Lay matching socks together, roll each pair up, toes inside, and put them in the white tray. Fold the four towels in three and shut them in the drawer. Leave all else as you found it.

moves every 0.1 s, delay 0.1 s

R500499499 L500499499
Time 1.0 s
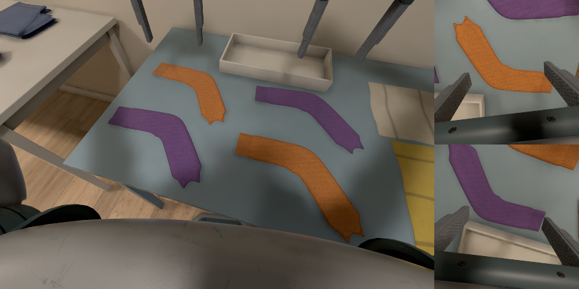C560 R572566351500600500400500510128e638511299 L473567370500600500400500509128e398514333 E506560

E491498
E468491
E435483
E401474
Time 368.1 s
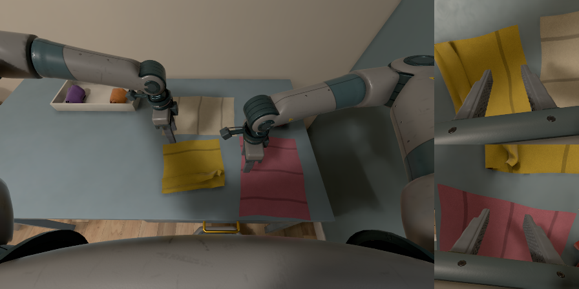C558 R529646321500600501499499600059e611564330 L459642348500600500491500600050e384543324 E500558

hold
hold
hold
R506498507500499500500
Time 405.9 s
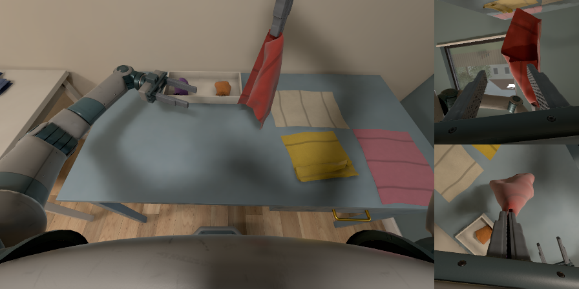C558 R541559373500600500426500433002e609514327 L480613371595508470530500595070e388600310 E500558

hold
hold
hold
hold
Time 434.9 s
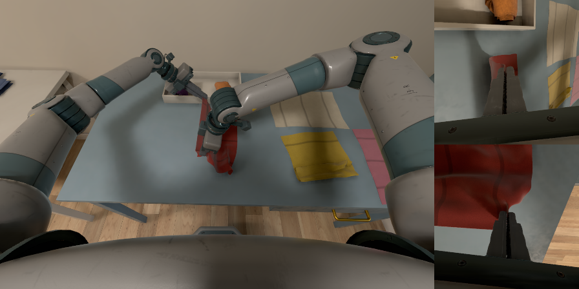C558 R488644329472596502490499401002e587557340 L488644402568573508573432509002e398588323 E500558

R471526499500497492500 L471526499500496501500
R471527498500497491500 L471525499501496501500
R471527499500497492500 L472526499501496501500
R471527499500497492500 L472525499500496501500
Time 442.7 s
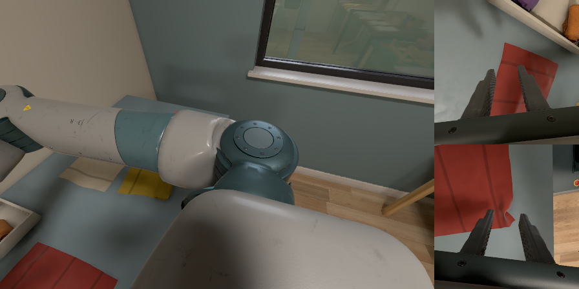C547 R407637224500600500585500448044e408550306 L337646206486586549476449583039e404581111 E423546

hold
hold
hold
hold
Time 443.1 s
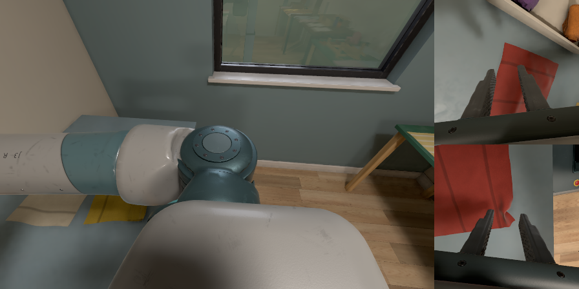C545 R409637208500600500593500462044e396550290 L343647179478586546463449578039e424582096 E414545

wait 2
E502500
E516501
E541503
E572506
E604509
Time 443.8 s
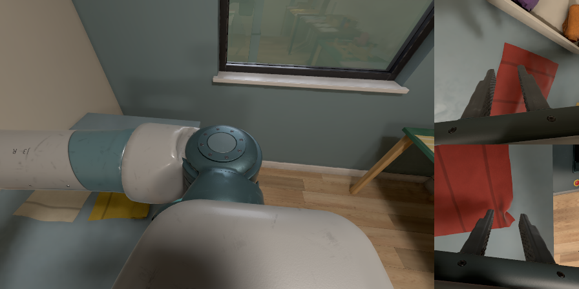C545 R408637214500600500590500457044e400550296 L340646188481586547467449580039e417582100 E417545

E630511
E649512
E660513
E661513
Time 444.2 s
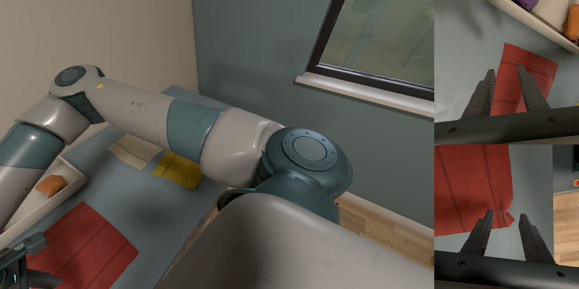C548 R412636261500600500559500419044e444549337 L341646271505586550509449586039e366581157 E446548

E654512
E637511
E612509
E581507
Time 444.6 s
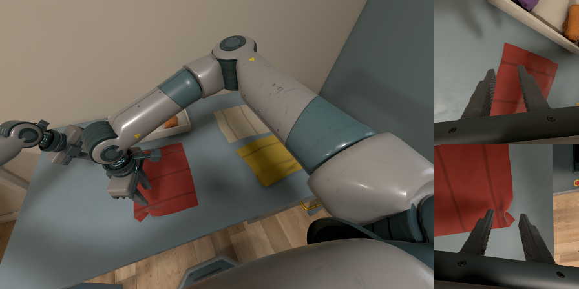C551 R451635311500600500497500400044e523548351 L401644363535586536560449562039e351580258 E484551

hold
hold
hold
hold
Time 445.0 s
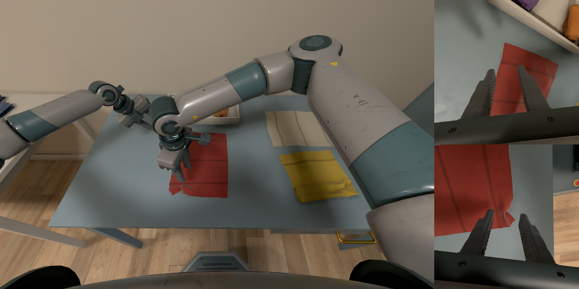C552 R475635322500600500470500405044e555548342 L441644386544586525574449544039e364579298 E499552

hold
hold
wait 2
B497497500
B493492500
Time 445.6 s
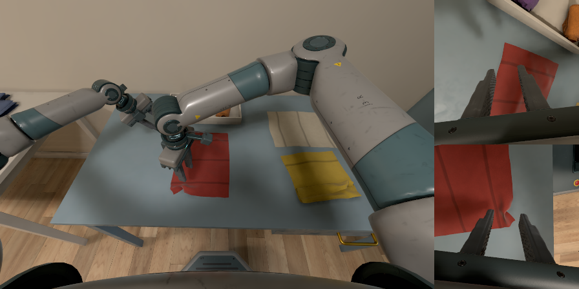C552 R476635323500600500469500405044e556548341 L442644387544586525575449543039e365579299 E500552

B488486500
B483481500
B477475500
B473470499
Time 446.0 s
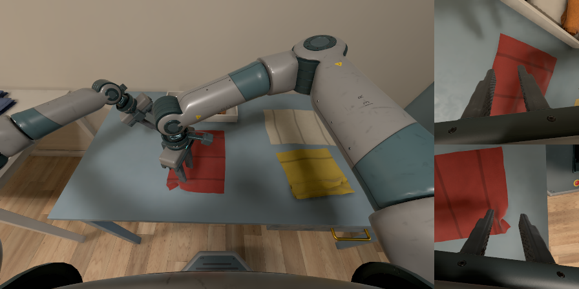C553 R477635322500600500469500405044e556548342 L443644386544586525575449543039e364579300 E500552

B469466499
B466462500
B462458500
B459455499
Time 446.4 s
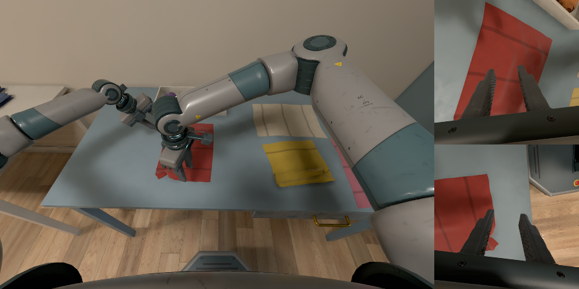C552 R476635322500600500469500405044e555548343 L443644387544586525575449543039e363579301 E500552

B456452499
B454449500
B452447500
B451446499
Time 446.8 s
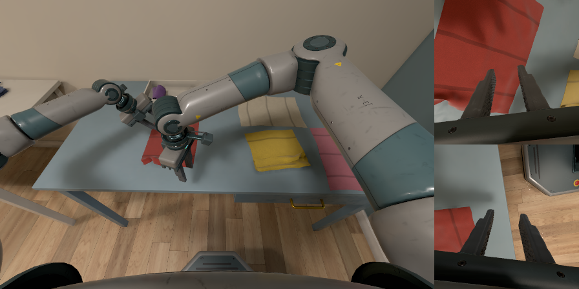C552 R476635322500600500469500405044e554548344 L442644387544586525575449543039e362579302 E500552

B451445499
B451445499
B451445499
B451446499
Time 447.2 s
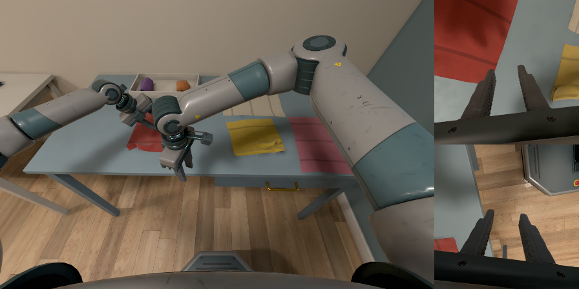C552 R476635323500600500469500405044e553548344 L442644387544586525575449543039e362579302 E500552

B453448500
B455450500
B457452499
B459456499
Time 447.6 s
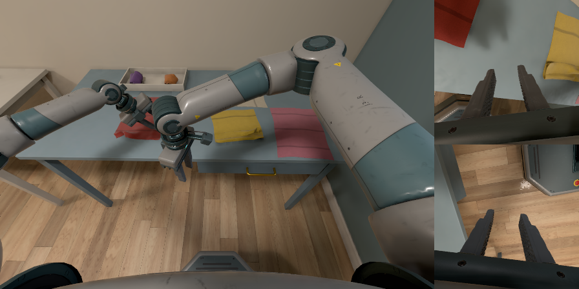C552 R476635323500600500469500405044e553548344 L442644387544586525575449543039e362579302 E500552

B463460499
B467463500
B471467500
B475472500
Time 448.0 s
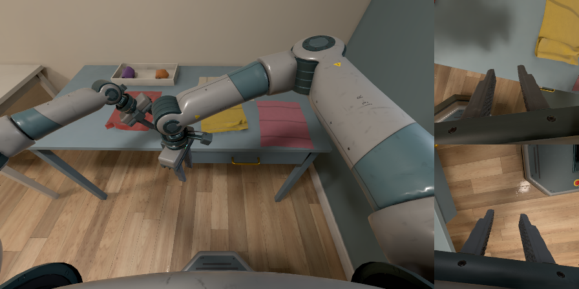C552 R476635323500600500469500405044e554548344 L442644387544586525575449543039e363579302 E500552

B480478499
B484483500
B489488500
B494493500
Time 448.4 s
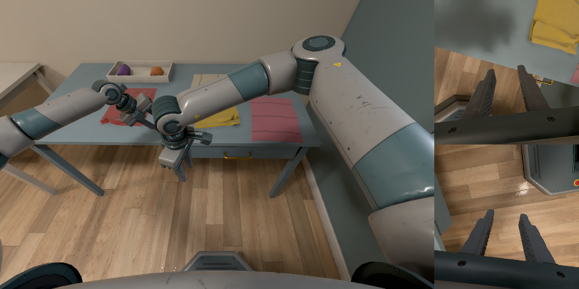C552 R476635323500600500469500405044e555548343 L442644387544586525575450543039e364579301 E500552

hold
hold
hold
hold
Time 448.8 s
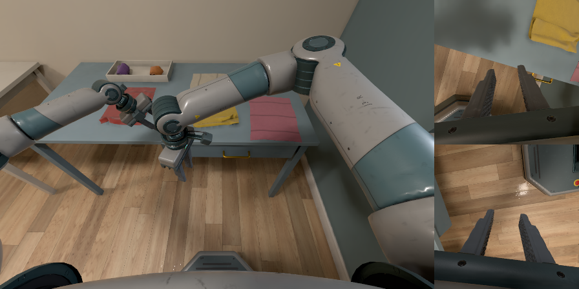C552 R476635323500600500469500405044e556548341 L442644387544586525575449543039e365579299 E500552

hold
hold
hold
hold
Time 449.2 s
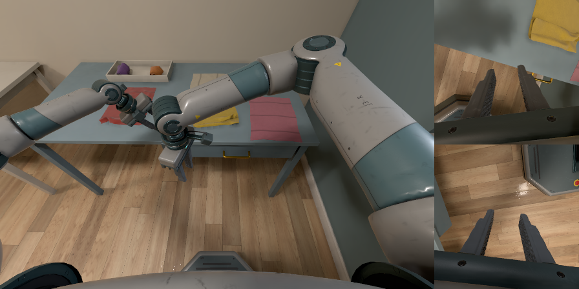C552 R476635323500600500469500405044e556548342 L442644387544586525575449543039e365579300 E500552

R501500502501504500500
R503502505501508501500
R505503510502515502500
R506505514503519502500
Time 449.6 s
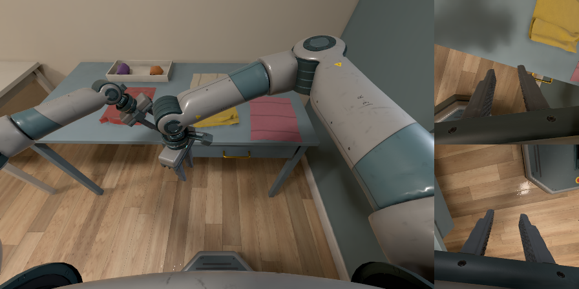C552 R476635324500600501464501407044e557548341 L442644387544586525575449543039e365579299 E500552

R507507517503523503500
R507508518503524503497
R508508518503524503500
R509508518504524503500
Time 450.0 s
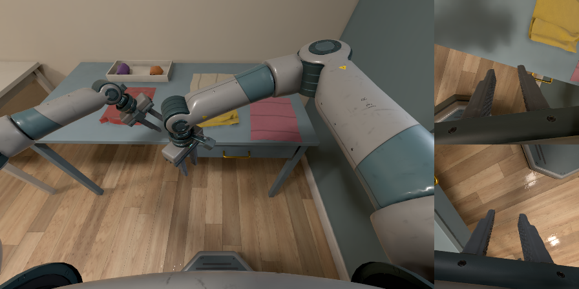C552 R478638330497600504441502419041e560550342 L442644387544586525575449543039e365579299 E500552

R510509517504524502500
R511509517504524502500
R512510517504524503500
R512510517503524503497
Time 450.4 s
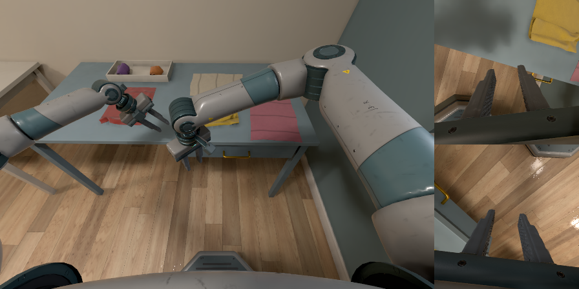C552 R481641336497600509421503439041e564552342 L442644387544586525575449543039e365579299 E500552

R513511517503523503500
R514511517503524503500
R514511516504524502500
R514511516504524502500
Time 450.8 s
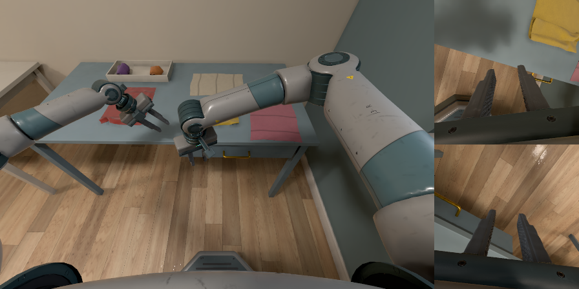C552 R485645342497599513407502463038e569556341 L442644387544586525575449543039e365579299 E500552

R515512516504524502500
R516512516504524503497
R516512516504524503500
R516512515503523503500
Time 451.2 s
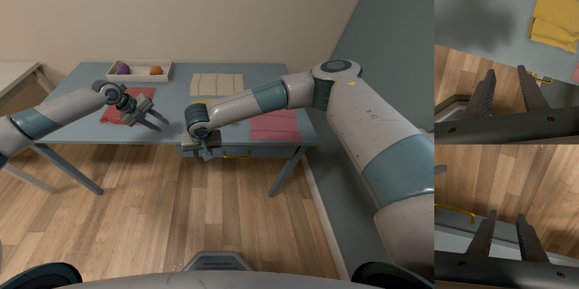C552 R490649348498598518401500490035e572560341 L442644387544586525575449543039e365579299 E500552

R516513514503523504500
R515513514503523505500
R515513513502523506500
R516513513502523507500
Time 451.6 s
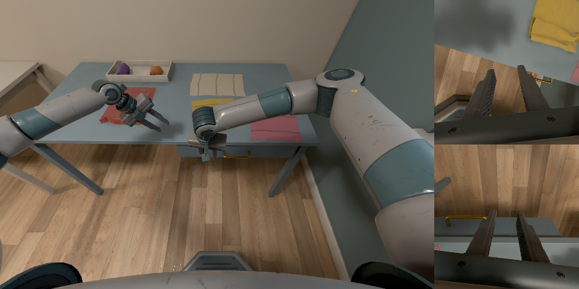C552 R495654353499598522402496517035e576565340 L442644387544586525575449543039e365579299 E500552

R517513513502523507500
R518514513502524507497
R519515513502524507500
R519516513502523507500
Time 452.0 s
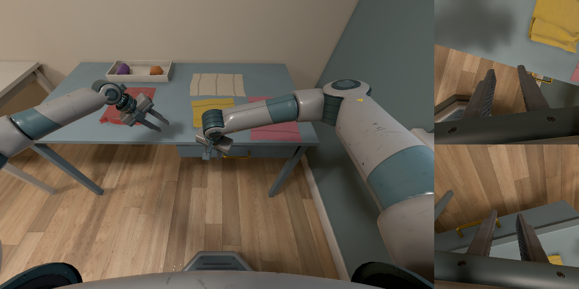C552 R500659358498597524410488543032e583570338 L442644387544586525575449543039e365579299 E500552

R520516513503523507500
R520516513503523506500
R521516513502523506500
R522517513502523507500
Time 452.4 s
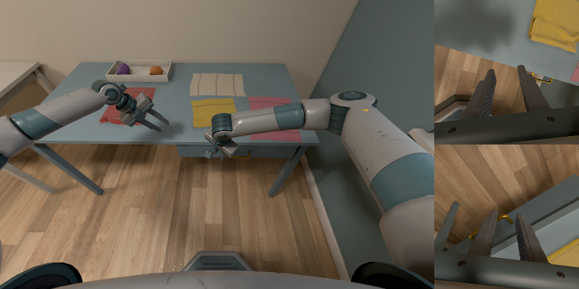C552 R506664362497596527426480565032e589577335 L442644387544586525575449543039e365579299 E500552

R523517513502523507500
R523518512502523507497
R524518513503523507500
R524519512503523507500
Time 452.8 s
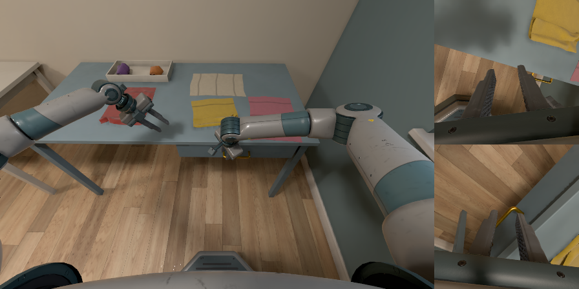C552 R513670367497596529448474581032e595583331 L442644387544586525575449543039e365579299 E500552

R525519512503524507500e514516488
R525520512502523506496e512515489
R526520512502523506500
R525519512502523506500
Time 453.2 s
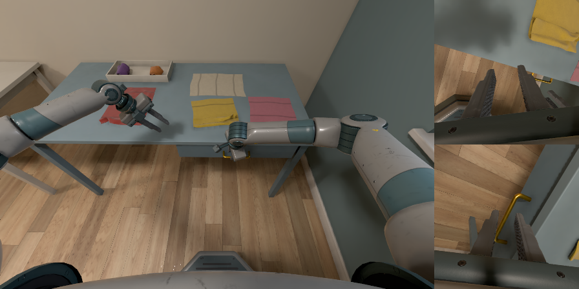C552 R521677372499595532474469591028e600589327 L442644387544586525575449543039e365579299 E500552

R522516509502520506500
R518513507502515505500
R511508504501509503500
R505503502
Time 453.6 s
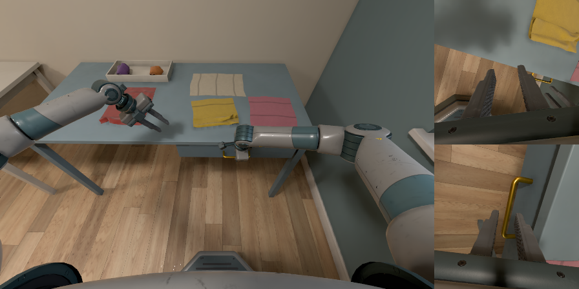C552 R528683375500594534496466594028e604594323 L442644387544586525575449543039e364579299 E500552

hold
hold
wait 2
R501505501
R501512504
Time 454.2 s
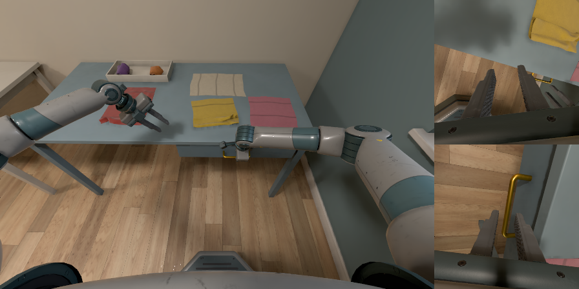C552 R529683375500594534499466594028e605595323 L442644387544586525575449543039e365579299 E500552

R501522507
R501528510501500500500
R501533511
R502534511
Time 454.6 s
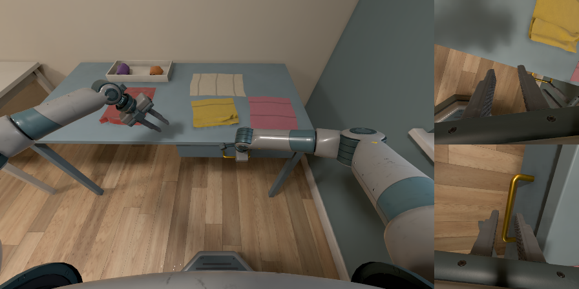C552 R529690378500594534499466594028e602598322 L442644387544586525575449543039e364579299 E500552

R501529510
R501522508
R501513504
hold
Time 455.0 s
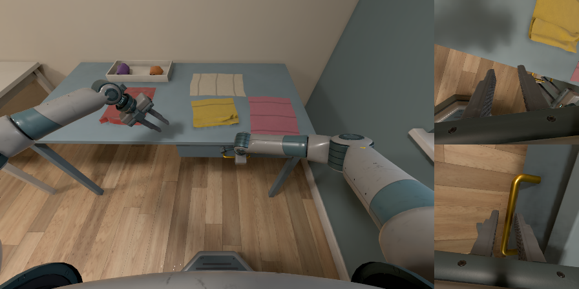C552 R529700381500594534499466594028e598603321 L442644387544586525575449543039e365579299 E500552

hold
hold
R501499500500500501488
hold
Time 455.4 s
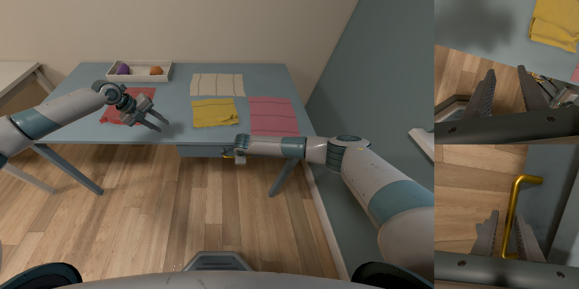C552 R529702382500594534499466594028e597603321 L442644387544586525575449543039e365579299 E500552

hold
hold
R501499498500500500483
hold
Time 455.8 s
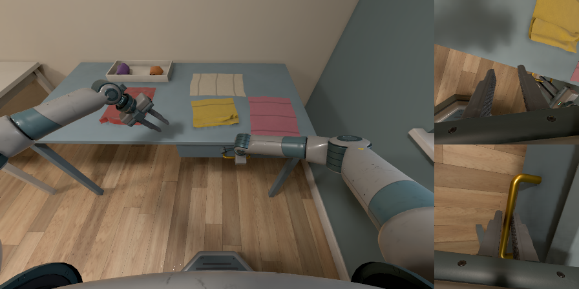C552 R529702382499594534499466594011e597603321 L442644387544586525575449543039e365579299 E500552

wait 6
R501500497
R501500495
R501500491
R501500487
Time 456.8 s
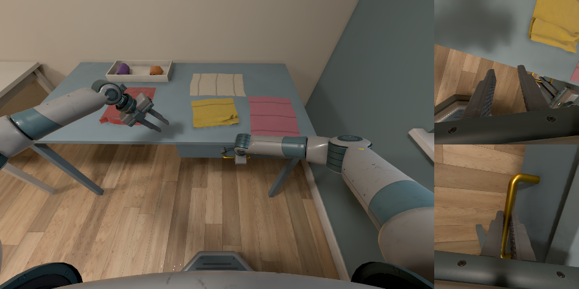C552 R529702382499594534499466594012e598603320 L442644387544586525575449543039e365579299 E500552

R501500483
R501500479
R501500475
R501500472
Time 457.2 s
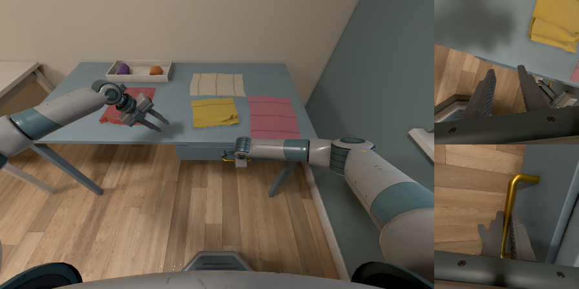C552 R529702377499594535499465594012e600604319 L442644387544586525575449543039e364579299 E500552

R501500470
R501500469
R501500468
R501500468
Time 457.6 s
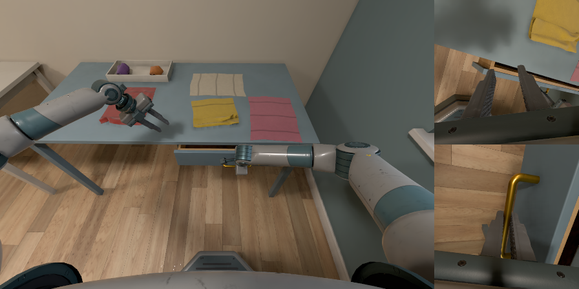C552 R529702367499594535500465594012e603606316 L442644387544586525575449543039e365579299 E500552

R501500468
R502500468
R502500468
R502500468
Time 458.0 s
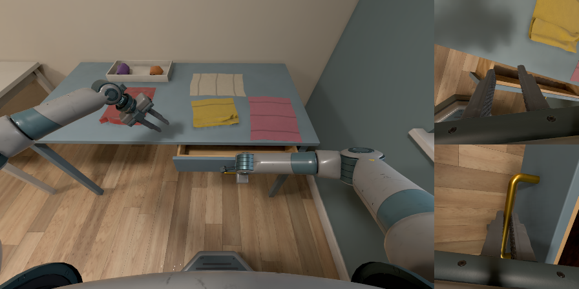C552 R529702357499594535499465594012e606608313 L442644387544586525575449543039e365579299 E500552

R502500468
R502500468
R502500469
R502500472
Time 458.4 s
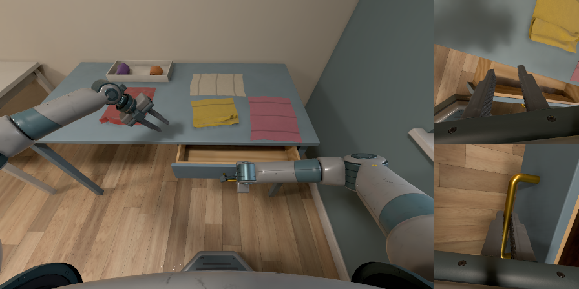C552 R529702347499594535499465594012e609611310 L442644387544586525575449543039e365579299 E500552

R503500476
R503500480
R503500483
R503500487
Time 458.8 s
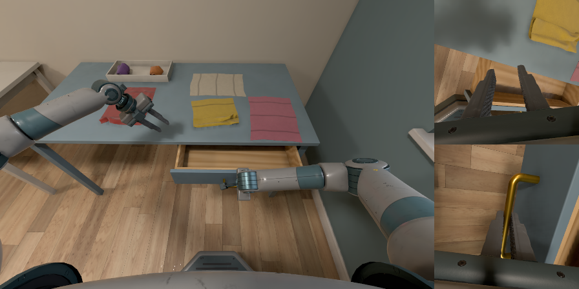C552 R529702340499594535499465594012e610613307 L442644387544586525575449543039e365579299 E500552

R503500490
hold
hold
hold
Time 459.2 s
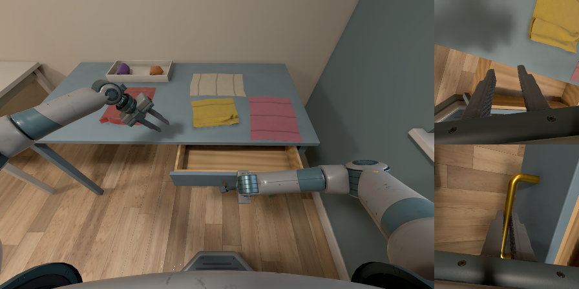C552 R529702337499594535499465594012e611614306 L442644387544586525575449543039e365579300 E500552

hold
R503500497
R503500495
R503500492
R503500491
R503500490
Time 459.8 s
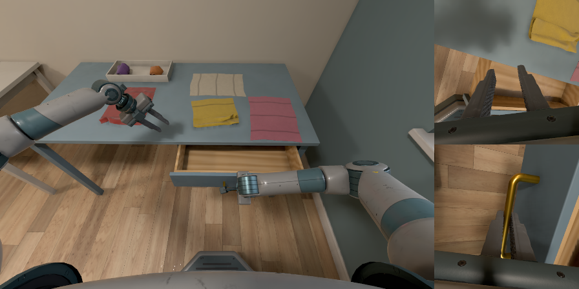C552 R529701336499594535499465594012e611614306 L442644387544586525575449543039e365579299 E500552

R503500491
R503500491500500499500
R503500491
R503500491
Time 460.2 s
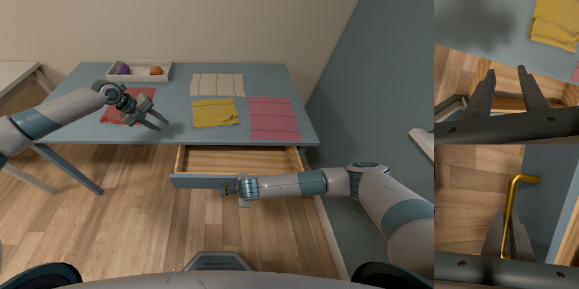C552 R529702333499594535499465594012e611615305 L442644387544586525575449543039e365579300 E500552

R503500491
R503500491
R504500491
R503500491
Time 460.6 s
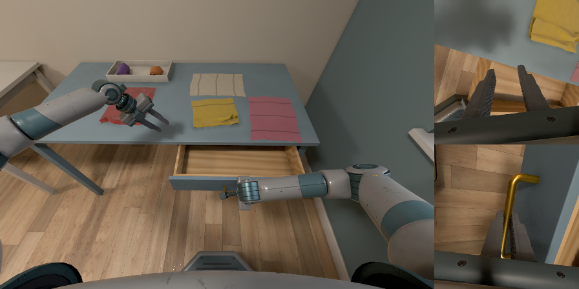C552 R529701331499594535499465594012e611615304 L442644387544586525575449543039e365579299 E500552

R503500491499501499500
R503500491
R503500491
R503500491
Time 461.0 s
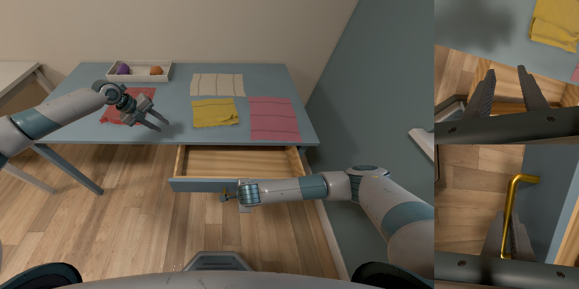C552 R529702328499594535500465594012e611616303 L442644387544586525575449543039e365579300 E500552

R503500491
R503500491
R503500491
R503500491500501500500
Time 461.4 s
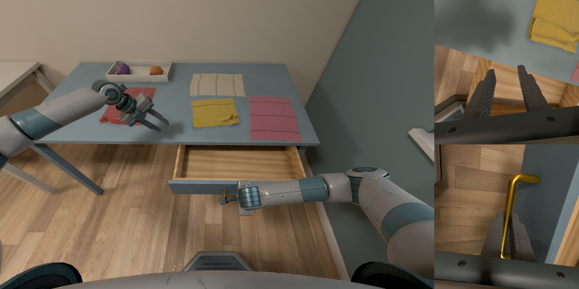C552 R529702326499594535500465594012e612617302 L442644387544586525575449543039e365579300 E500552

R503500491
R503500491
R503500491
R503500491
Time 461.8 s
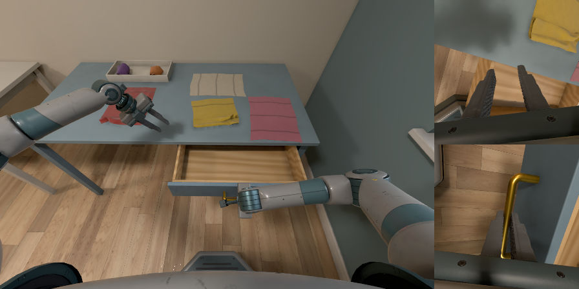C552 R529702324499594535500465594012e612618302 L442644387544586525575449543039e365579300 E500552

R503500491
R503500491
R503500491
R503500491
